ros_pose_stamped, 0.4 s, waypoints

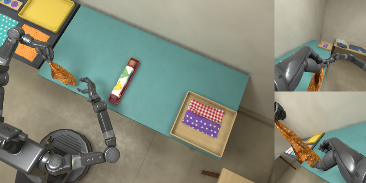R 556 -86 204, -10 93 -34, 98 15 14, 46, tips 14 16 124, 21 77 126, 4 77 125, -12 77 122, -28 79 110. L 567 57 437, -49 -60 -63, -64 74 -21, 0, tips 13 -41 124, 21 -49 125, 3 -49 127, -13 -47 122, -28 -49 109. Base. Camera 302 -620 1626, 25 11 -96, 43 -90 1
right_pose: {position: {x: 0.5565, y: -0.0861, z: 0.2043}, orientation: {x: -0.503, y: -0.647, z: -0.414, w: 0.396}}
right_gripper: {position: 0.0458}
right_thumb: {thumb_x: 0.0145, thumb_y: 0.0163, thumb_z: 0.1243}
right_index: {index_x: 0.0210, index_y: 0.0768, index_z: 0.1255}
right_middle: {middle_x: 0.0037, middle_y: 0.0775, middle_z: 0.1253}
right_ring: {ring_x: -0.0125, ring_y: 0.0773, ring_z: 0.1219}
right_little: {little_x: -0.0276, little_y: 0.0792, little_z: 0.1097}
left_pose: {position: {x: 0.5674, y: 0.0568, z: 0.4368}, orientation: {x: 0.272, y: -0.861, z: 0.235, w: 0.360}}
left_gripper: {position: 0.0000}
left_thumb: {thumb_x: 0.0126, thumb_y: -0.0409, thumb_z: 0.1245}
left_index: {index_x: 0.0208, index_y: -0.0494, index_z: 0.1254}
left_middle: {middle_x: 0.0030, middle_y: -0.0487, middle_z: 0.1266}
left_ring: {ring_x: -0.0125, ring_y: -0.0468, ring_z: 0.1219}
left_little: {little_x: -0.0280, little_y: -0.0488, little_z: 0.1093}
base: {forward: 0.0000, left: 0.0000, turn_left: 0.000}

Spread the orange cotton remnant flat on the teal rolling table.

right_pose: {position: {x: 0.5567, y: -0.0863, z: 0.2042}, orientation: {x: -0.503, y: -0.647, z: -0.415, w: 0.396}}
right_gripper: {position: 0.0457}
right_thumb: {thumb_x: 0.0145, thumb_y: 0.0161, thumb_z: 0.1243}
right_index: {index_x: 0.0210, index_y: 0.0770, index_z: 0.1255}
right_middle: {middle_x: 0.0038, middle_y: 0.0776, middle_z: 0.1253}
right_ring: {ring_x: -0.0124, ring_y: 0.0774, ring_z: 0.1220}
right_little: {little_x: -0.0276, little_y: 0.0786, little_z: 0.1097}
left_thumb: {thumb_x: 0.0157, thumb_y: -0.0548, thumb_z: 0.1197}
left_index: {index_x: 0.0204, index_y: -0.0413, index_z: 0.1218}
left_middle: {middle_x: 0.0041, middle_y: -0.0431, middle_z: 0.1238}
left_ring: {ring_x: -0.0125, ring_y: -0.0467, ring_z: 0.1219}
left_little: {little_x: -0.0279, little_y: -0.0488, little_z: 0.1093}
base: {forward: 0.0001, left: -0.0002, turn_left: 0.000}
